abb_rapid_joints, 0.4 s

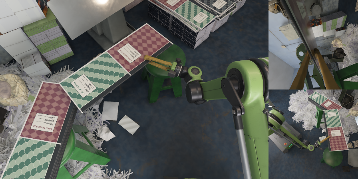R joints -11 67 157 97 61 -1, 849 381 619, 31 95 10, -3 11 -99, 5. Torso joints 10. Camera 232 352 1482, 45 9 -89, 8 -100 -6
MoveAbsJ [-10.8,67.4,156.6,96.8,61.4,-0.6], vmax, fine, tool0;
g_MoveTo 5.4;
Set_torso [9.7];

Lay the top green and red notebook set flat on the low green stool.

MoveAbsJ [-6.1,68.6,159.3,97.9,52.0,-1.2], vmax, fine, tool0;
g_MoveTo 0.5;
